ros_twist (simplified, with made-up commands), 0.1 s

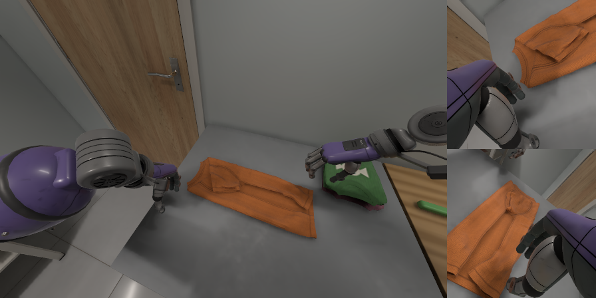R 347 -342 917, 0 0 -100, 51 86 0, 39, tips 15 20 124, 21 74 125, 4 74 125, -12 75 121. L 382 96 894, -26 11 -96, -89 36 28, 58, tips 15 -11 125, 21 -84 125, 4 -85 125, -13 -86 121. Base. Head -11 47. Camera 174 -16 1282, 67 -14 -73, -20 -98 0

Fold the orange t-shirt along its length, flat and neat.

right_twist: {linear: {x: -0.001, y: 0.003, z: -0.027}, angular: {x: 0.00, y: 0.00, z: 0.00}}
right_gripper: {position: 0.040}
right_thumb: {thumb_x: 0.000, thumb_y: 0.000, thumb_z: 0.000}
right_index: {index_x: 0.000, index_y: 0.000, index_z: 0.000}
right_middle: {middle_x: 0.000, middle_y: 0.000, middle_z: 0.000}
right_ring: {ring_x: 0.000, ring_y: 0.000, ring_z: 0.000}
left_twist: {linear: {x: -0.034, y: -0.148, z: 0.018}, angular: {x: -0.02, y: -0.12, z: -0.66}}
left_gripper: {position: 0.057}
left_thumb: {thumb_x: -0.001, thumb_y: -0.011, thumb_z: -0.010}
left_index: {index_x: 0.000, index_y: 0.019, index_z: 0.000}
left_middle: {middle_x: 0.000, middle_y: 0.011, middle_z: 0.000}
left_ring: {ring_x: 0.000, ring_y: 0.020, ring_z: 0.000}
cmd_vel: {linear: {x: 0.000, y: 0.000}, angular: {z: 0.00}}
head: {pan: 0.00, tilt: 0.00}
